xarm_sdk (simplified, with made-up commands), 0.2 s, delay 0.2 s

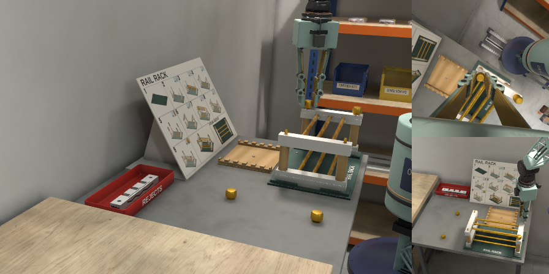R 448 -279 971, 0 0 -100, -71 71 0, 26. Base. Camera 1700 452 1316, -69 -65 -32, -69 72 3
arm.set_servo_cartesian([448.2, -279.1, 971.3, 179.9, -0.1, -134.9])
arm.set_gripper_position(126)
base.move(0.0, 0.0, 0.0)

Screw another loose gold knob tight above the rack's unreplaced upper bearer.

arm.set_servo_cartesian([448.2, -279.1, 971.3, 180.1, 0.1, -173.7])
arm.set_gripper_position(74)
base.move(0.0, 0.2, 0.0)
